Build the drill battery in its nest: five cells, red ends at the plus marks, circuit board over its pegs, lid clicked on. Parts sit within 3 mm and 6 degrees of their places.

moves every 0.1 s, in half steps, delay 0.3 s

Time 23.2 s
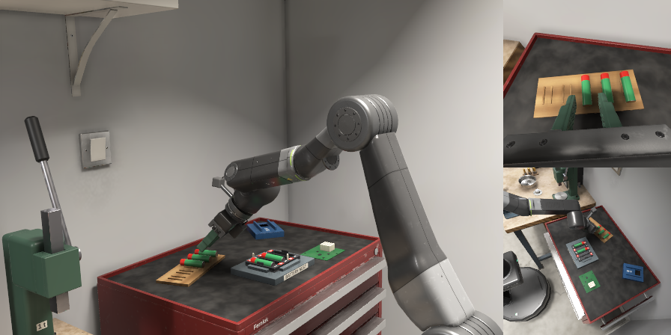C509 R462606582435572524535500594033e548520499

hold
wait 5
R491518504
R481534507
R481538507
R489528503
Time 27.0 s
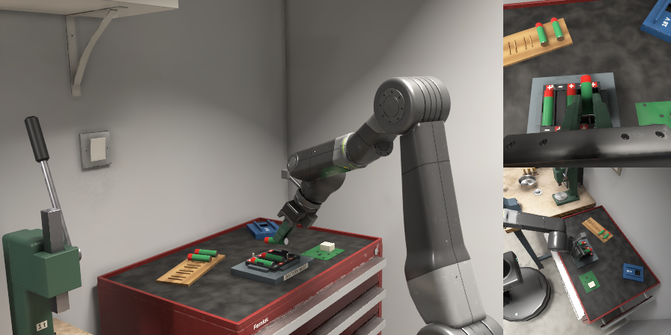C509 R515604588452580535560500580017e569512490

hold
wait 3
R499500496
hold
R499498498
hold
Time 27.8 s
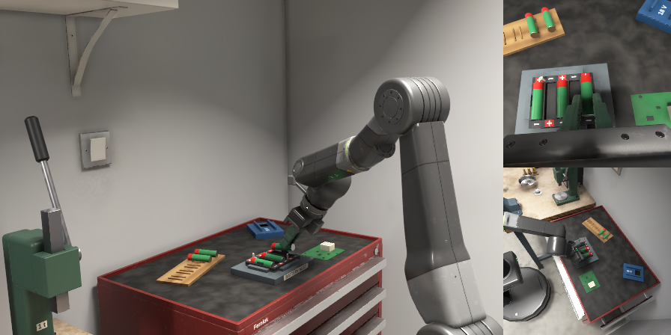C509 R516607589453581536561500580017e569512491

hold
R501504498
R501510498
R500512500502500501500
R500508500503500503500
R501506498505500505500
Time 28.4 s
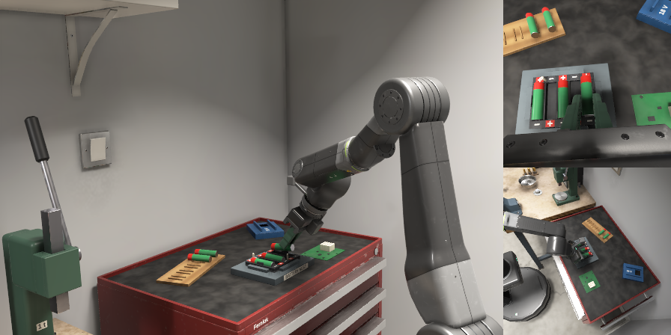C509 R516608589453581536561500580017e569512492

R501506498506500508500
R501506496508500510500
R501506496508500508510
R502504499505500505509
hold
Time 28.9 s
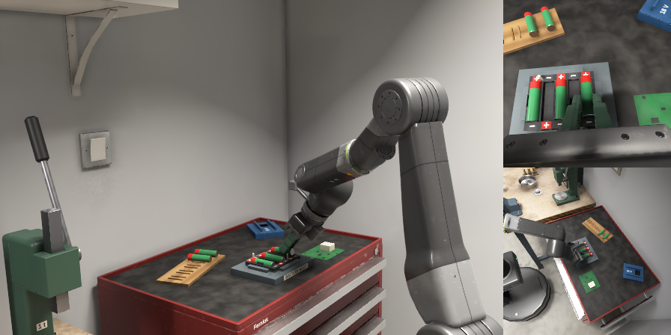C509 R516611589449577539561500580017e569512492

R501498498500500500500
hold
hold
hold
hold
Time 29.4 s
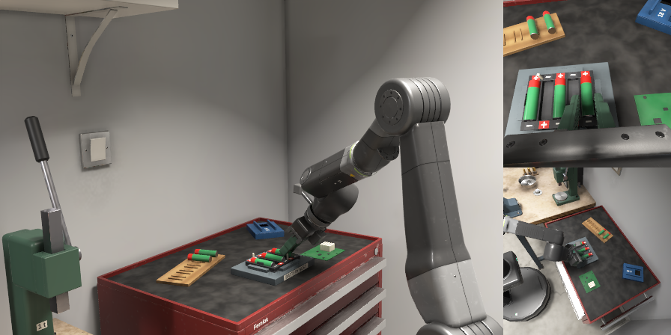C509 R516611589447574541561500580026e569512492

R501474498
R494452498501498498500
R473446499507490489500
R448456502512482478540
R429476503518466464540
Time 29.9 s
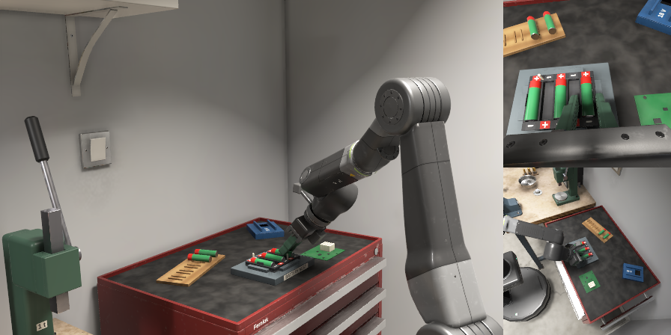C509 R516608589447574541560500580026e570511490

R422492503524452451540
R422500503526444443540
R423502501525438440523
R425504502520436441500
R424504504516434442500
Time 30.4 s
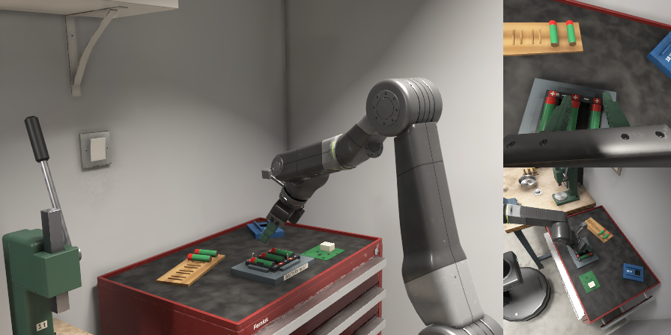C509 R500601590459583539530472591068e561514492

R424504504512434441500
R425504502508432442500
R425504502503432445500
R427504503498432446500
R427510503495438449500
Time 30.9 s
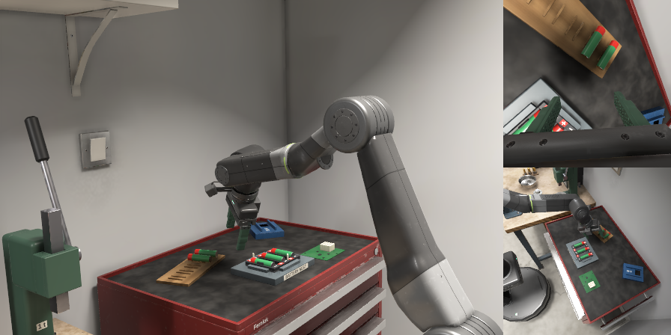C509 R479602591486592536454462580080e540524501

R431516502493446457500
R450524501495464472500
R471526500497480487500
R489516501499492496500
hold
